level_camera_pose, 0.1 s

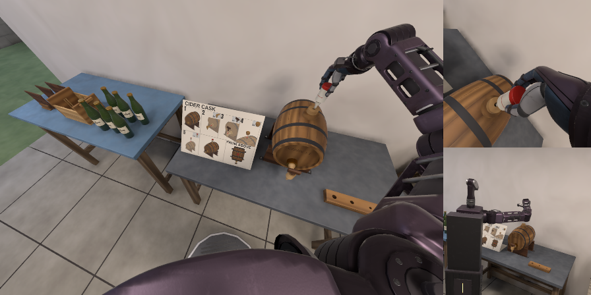R 380 314 491, 1 100 -1, 8 1 100, 30, tips 12 14 105, 20 56 106, 5 57 106, -9 36 47, -18 35 43. Base. Camera 734, 0 81 59, 100 0 0
R595579373501600499508501600030t500500500i500500500m500500500r500500500l500500500 B500500500

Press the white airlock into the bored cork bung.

R595581373501600499508501600014t500514498i499494498m500493498
